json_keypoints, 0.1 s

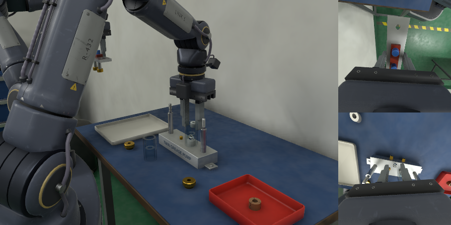R 437 20 73, 0 0 -100, 49 -87 0, 32. L 265 485 196, 0 0 -100, -98 -22 0, 43. Base. Camera 130 -674 367, 31 89 -33, 94 -34 -3
{"right": {"points": [437.2, 19.3, 193.4, 424.7, 42.4, 73.5, 449.9, -2.7, 73.3]}, "left": {"points": [265.3, 484.8, 315.9, 234.4, 477.6, 195.9, 296.2, 491.4, 195.9]}, "base": [0.0, 0.0, 0.000]}

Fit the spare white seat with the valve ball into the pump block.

{"right": {"points": [433.7, 18.2, 186.7, 421.0, 41.3, 66.9, 446.1, -3.9, 66.6]}, "left": {"points": [265.4, 484.6, 317.1, 243.3, 479.5, 197.1, 287.4, 489.3, 197.1]}}
